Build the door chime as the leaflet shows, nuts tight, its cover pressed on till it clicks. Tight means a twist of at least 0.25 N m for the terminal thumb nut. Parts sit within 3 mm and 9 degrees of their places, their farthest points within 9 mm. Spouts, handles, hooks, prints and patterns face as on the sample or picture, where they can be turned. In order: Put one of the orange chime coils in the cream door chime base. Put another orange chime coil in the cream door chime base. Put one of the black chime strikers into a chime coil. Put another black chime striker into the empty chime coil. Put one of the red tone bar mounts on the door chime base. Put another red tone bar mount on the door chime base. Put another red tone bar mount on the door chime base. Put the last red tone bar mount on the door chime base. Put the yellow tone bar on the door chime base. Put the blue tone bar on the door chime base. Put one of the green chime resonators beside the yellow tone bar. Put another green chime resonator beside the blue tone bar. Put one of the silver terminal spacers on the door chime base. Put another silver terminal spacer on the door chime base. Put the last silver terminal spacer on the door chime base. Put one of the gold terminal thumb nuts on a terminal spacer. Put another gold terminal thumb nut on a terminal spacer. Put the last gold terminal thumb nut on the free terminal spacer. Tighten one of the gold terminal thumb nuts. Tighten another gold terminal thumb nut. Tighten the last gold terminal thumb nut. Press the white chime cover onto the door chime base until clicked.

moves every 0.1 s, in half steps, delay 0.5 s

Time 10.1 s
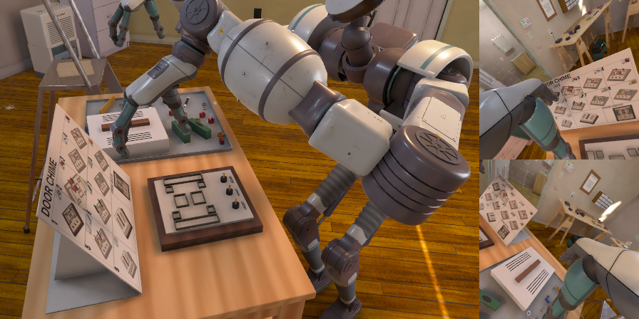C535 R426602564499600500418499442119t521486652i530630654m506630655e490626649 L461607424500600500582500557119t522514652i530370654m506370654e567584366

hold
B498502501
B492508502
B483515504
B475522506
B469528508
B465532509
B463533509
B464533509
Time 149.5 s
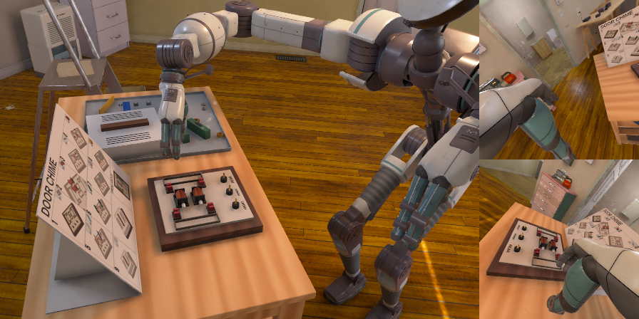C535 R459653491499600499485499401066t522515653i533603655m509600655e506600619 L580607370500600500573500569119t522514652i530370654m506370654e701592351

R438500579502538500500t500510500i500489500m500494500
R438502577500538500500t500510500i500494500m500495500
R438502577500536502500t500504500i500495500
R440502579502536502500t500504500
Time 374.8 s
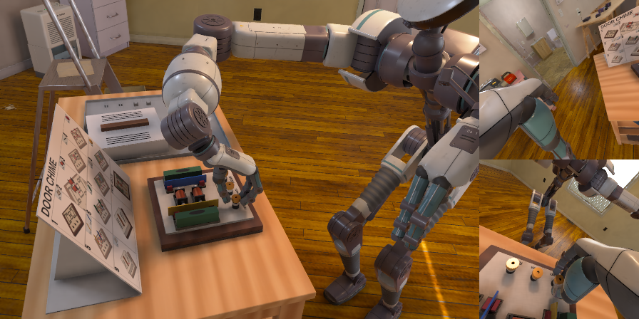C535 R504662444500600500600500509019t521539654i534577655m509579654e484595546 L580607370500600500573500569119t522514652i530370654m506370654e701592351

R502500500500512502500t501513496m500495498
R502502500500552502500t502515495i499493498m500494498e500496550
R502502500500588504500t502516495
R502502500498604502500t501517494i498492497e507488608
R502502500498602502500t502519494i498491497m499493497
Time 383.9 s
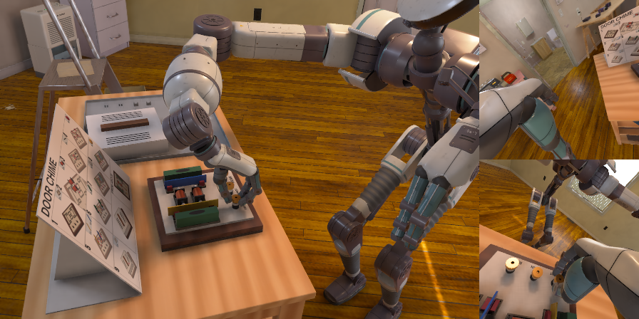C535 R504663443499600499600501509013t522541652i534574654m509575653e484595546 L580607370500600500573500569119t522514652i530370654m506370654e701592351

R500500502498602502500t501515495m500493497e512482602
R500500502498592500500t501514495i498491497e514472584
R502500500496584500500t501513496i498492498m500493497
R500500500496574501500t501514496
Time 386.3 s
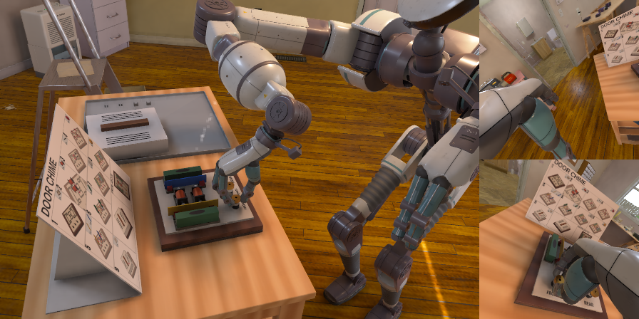C535 R505663443501600500400501500013t521540653i534573654m509574654e485584549 L580607370500600500573500569119t522514652i530370654m506370654e701592351

Rt504514496
Rt503513496i499494498m500493497
Rt501506499i499498500m500497499
Rt499500500i500501500m500501500
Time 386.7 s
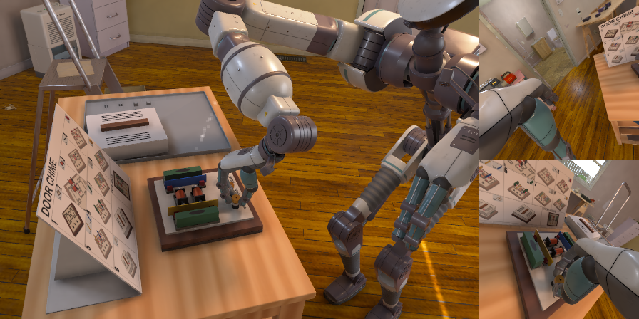C535 R505663443499600500417499556013t520541652i533574655m509575654e490570528 L580607370500600500573500569119t522514652i530370654m506370654e701592351

hold
R500500500t500499500i500501500m500501500
Rm500501500
Rt501498500i500502500m500502500
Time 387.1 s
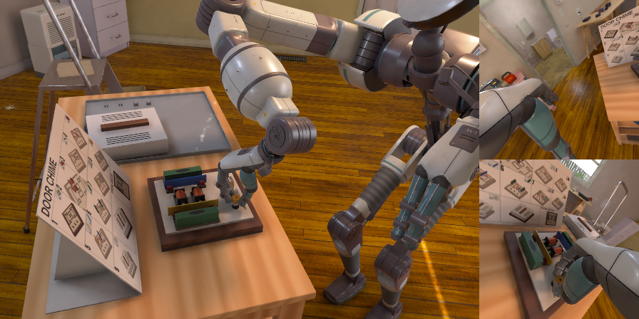C535 R505663443500600501418499557014t521540652i534574654m509575654e490570526 L580606370500600500573500569119t522514652i530370654m506370654e701592351

Rt501496500i500504500m500504500
Rt500497499
Rt500498500i500503500m500503500
Ri500502500
Rt501500501
R500500500500498500500
R500494500500462500500t501500500e499486526
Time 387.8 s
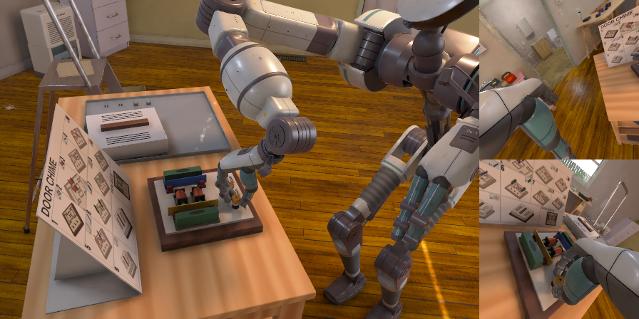C535 R505662443500600501418499557021t521537653i534577654m509579655e490570526 L580607370500600500573500569119t522514652i530370654m506370654e701592351

R500488502500416498500e496474568
R501486504500390498500e494474600
R501492506498384498500e491492626
R501498504498384498500e494506634
R500498502498386498500e499512637
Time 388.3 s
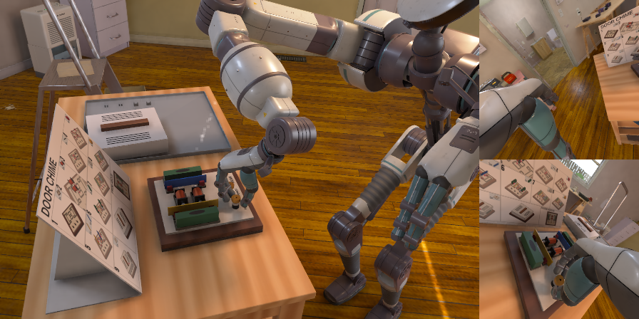C535 R505662443500600501417499556026t521535653i534581654m509582655e490570526 L580607370500600500573500569119t522514652i530370654m506370654e701592351

R500498502498394498500
R500498502496404498500e507520610
R500498502496412498500
R498498500496424498500e511500560
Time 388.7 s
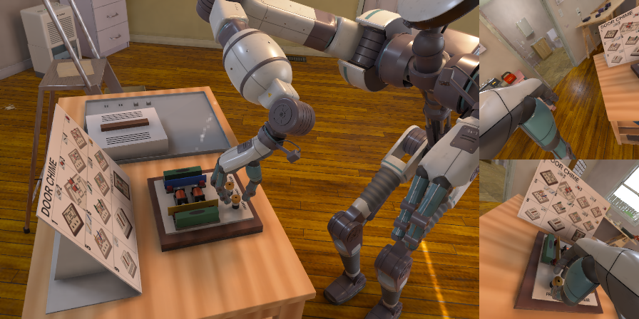C535 R505661443500600503400500490026t521535653i534581655m509582655e489565544 L580606370500600500573500569119t522514652i530370654m506370654e701592351

R498500500499436496500
R498500500499442496500
R498498500498444498500
R498498500498446498500e497524512
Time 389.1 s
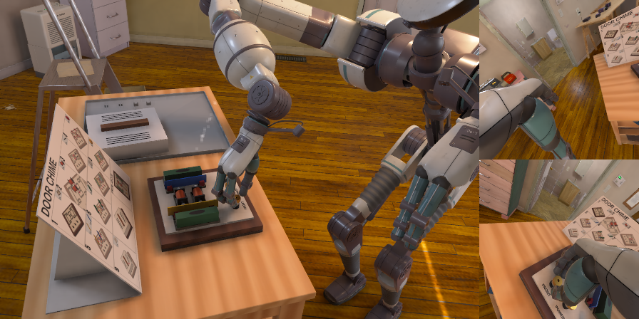C535 R505661444498600503435501424026t521535653i534581655m509582655e490568568 L580606370500600500573500569119t522514652i530370654m506370654e702592351

R498498500498446498500e490554513
R498500500498446498500e487576510
R498502500500448498500e486580502
R498500500500444498500
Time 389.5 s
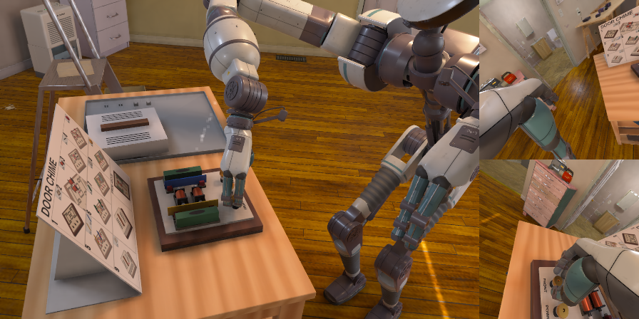C535 R504660444498600502479502402026t521535653i534581655m509582655e491568576 L580607370500600500573500569119t522514652i530370654m506370654e701592351

R500500500500436496500
R500500500500430498500
R498502498500424498500e487528444
R498502498502410498500 Le498502500
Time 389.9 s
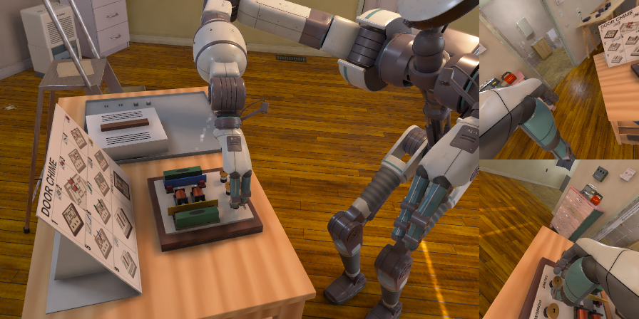C535 R504660444497600501518501402026t521535653i534581655m509582655e490577578 L580607370500600500573500569119t522514652i530370654m506370654e701592351

R498502498502398498500e486518400
R500512498504390499500
R499510494502394498500e495510380
R500512496504430499500
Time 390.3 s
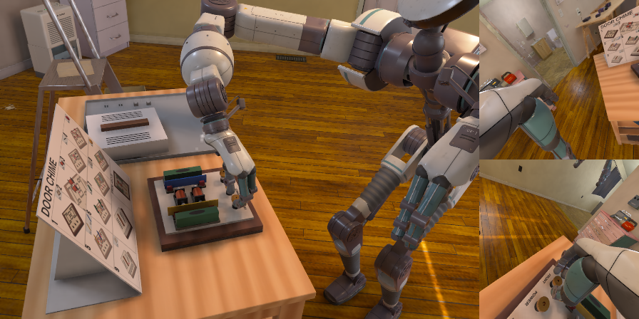C535 R504660444498600500554501416026t521535653i534581655m509582655e487588574 L580606370500600500573500569119t522514652i530370654m506370654e701592351

R500504498504472500500
hold
hold
hold
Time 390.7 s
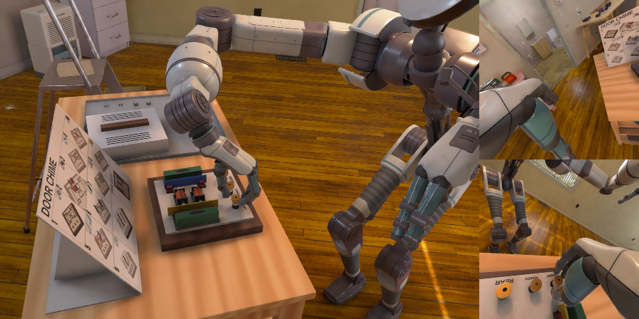C535 R503661444499600499597501478026t521535653i534581655m509582655e485593556 L580606370500600500573500569119t522514652i530370654m506370654e702591352

hold
R500500500t500502500i500497500m500496500
Rt500504500i500495500m500495500
Rm500495500
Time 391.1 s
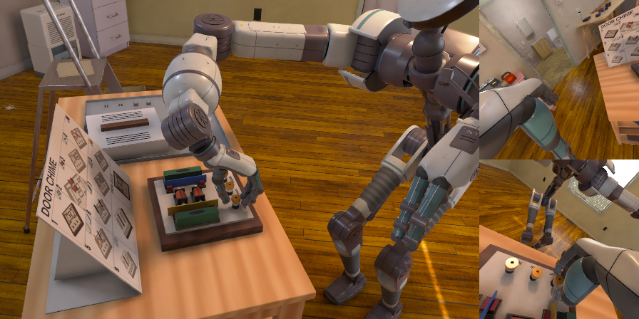C535 R504663443500600500600500509026t521535653i534581655m509582655e484594546 L580607370500600500573500569119t522514652i530370654m506370654e701592351

Rt500504500i500496500m500496500
Rt500503500m500499500
Rt500504499i500498499m500497498
Rt501515495i499493497m499492496
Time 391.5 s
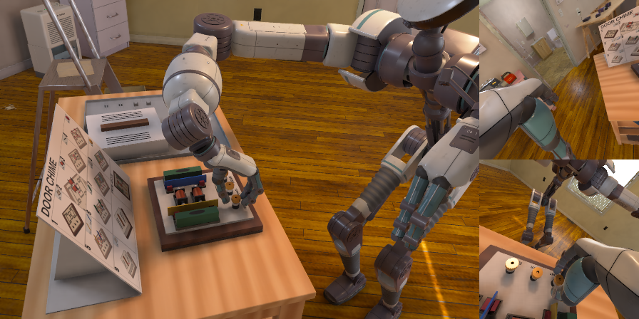C535 R504663443500600500600500509025t521535653i534581655m509581655e484594546 L580607370500600500573500569119t522514652i530370654m506370654e701592351

Rt502520493i498490496m499489495
Rt502517494i498492497m499490496
Rt502517494i498491497m500490496
R500498500500524502500t502518494
R500498500500564502500e500496564
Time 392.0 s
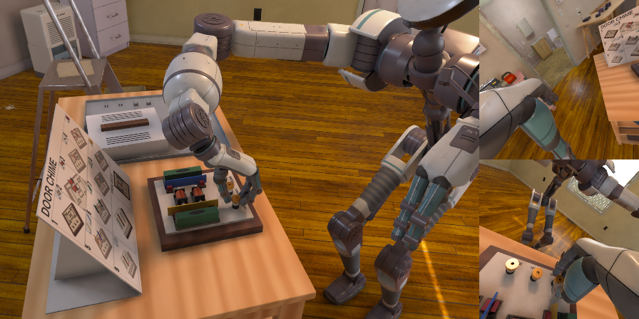C535 R504663444499600500600501509016t522540653i534575654m509577654e484594546 L580607370500600500573500569119t522514652i530370654m506370654e701592351

R502498502498594502500m499490496e504486599
R500498502498604502500t501521493i498489497m499489496
R500498502498600502500t502524491i498488496m499488495e512480598
R500498500496592501500t502526491i498487496m499487495
R500500500496584501500t502523492i498488496e515470572
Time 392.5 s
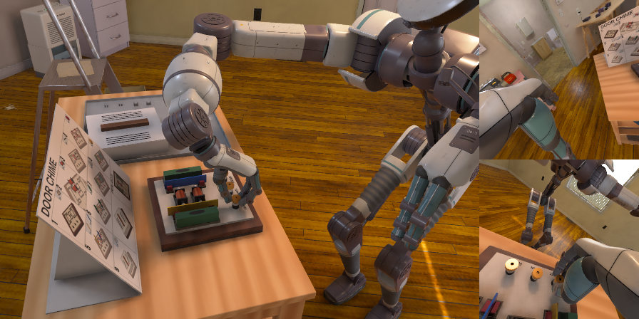C535 R504663444499600500600501503013t522541652i533574654m509575654e484594547 L580607370500600500573500569119t522514652i530370654m506370654e701592351

R500498500496574501500t502522492i498489496m499489495
R500498500498564502500t501520493i498490497m500490496
R500500500498560502500t501518494i498491497m500491496e511464528
R500500498498560502500t501516495i498492498m500492497
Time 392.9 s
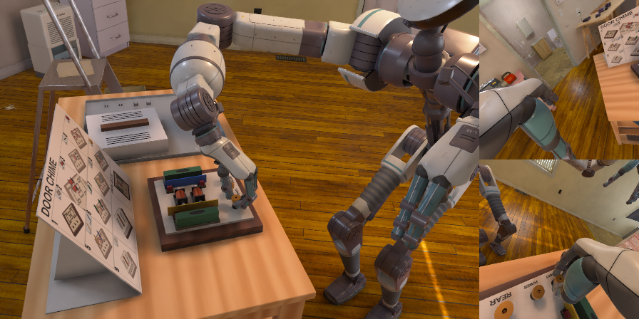C535 R504663444498600502578503438013t522542652i533574654m509575654e486591566 L580606371500600500573500569119t522514652i530370654m506370654e701592351

R500500500498560500500t501515495e505496511
R500500500500558500500t501514496i499493498m500493497e499528512
R500500500500558502500t501512496i499494498m500494497
R500500500500564502500i499495498
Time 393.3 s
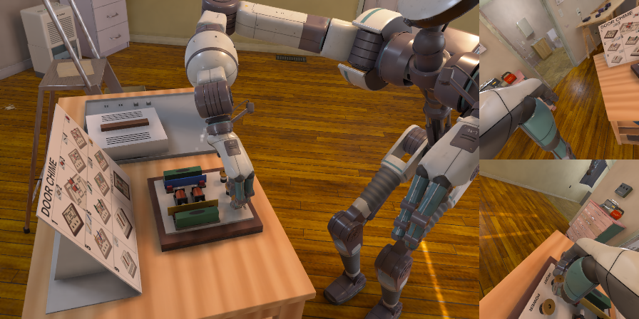C535 R504662444498600501534502406012t522542652i534574654m508575654e488585578 L580606370500600500573500569119t522514652i530370654m506370654e702592352

R500500498500572502500t500511497e491534477 Le500498502
R500500498500576502500t501513497i499494498
R500500498500586502500t501516495i499493497m499492497e484510436
R500500498500594502500t501517495m499491497 Le498498502
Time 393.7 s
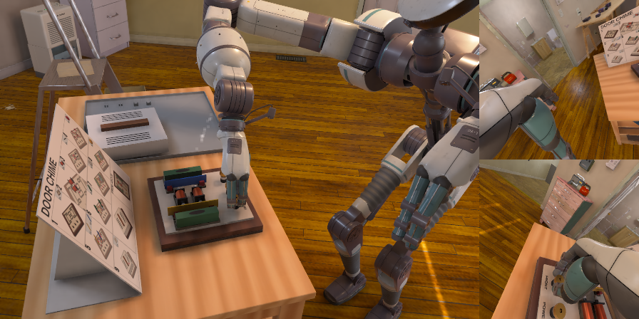C535 R504662444499600501492501400013t521541653i533574654m509575654e489583580 L580606370500600500573500569119t522514652i530370654m506370654e701592351

R500500498502600502500t501516495m499492497
R498500498502604502500
R498500498504606502500e496502369
R500500498504606502500e506456368
